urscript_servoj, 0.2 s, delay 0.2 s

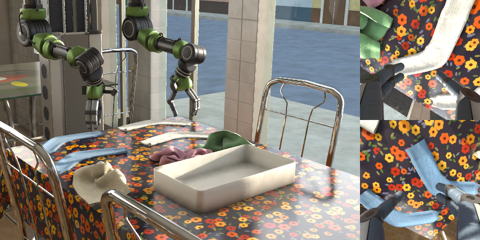R joints -12 -7 92 27 -105 54, 367 -120 881, 9 -6 -99, 77 -63 11, 64, tips 0 -41 145, 12 40 146, -12 40 146. L joints 9 -6 91 12 -112 19, 390 253 876, 18 5 -98, -87 -46 -18, 64, tips 0 41 146, 12 -40 147, -12 -40 147. Torso joints 813. Base. Camera 2038 -905 1391, -79 55 -26, 56 83 2
servoj([-0.2124, -0.1295, 1.6136, 0.4753, -1.8362, 0.9419]) # right
rq_move(126) # right
set_thumb([0.000, -0.041, 0.145]) # right
set_index([0.012, 0.040, 0.146]) # right
set_middle([-0.012, 0.040, 0.146]) # right
servoj([0.1623, -0.1074, 1.5858, 0.2032, -1.9545, 0.3354]) # left
rq_move(126) # left
set_thumb([0.000, 0.041, 0.146]) # left
set_index([0.012, -0.040, 0.147]) # left
set_middle([-0.012, -0.040, 0.147]) # left
set_torso([0.813])
set_base([0.000, 0.000, 0.0000])

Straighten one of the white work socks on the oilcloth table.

servoj([-0.4858, -0.2023, 1.6285, 0.6061, -1.5615, 1.3362]) # right
rq_move(125) # right
servoj([0.2802, -0.1962, 1.6319, 0.2094, -1.9468, 0.3550]) # left
set_thumb([0.000, 0.041, 0.145]) # left
set_index([0.012, -0.040, 0.146]) # left
set_middle([-0.012, -0.040, 0.146]) # left
set_base([0.000, 0.000, 0.0001])
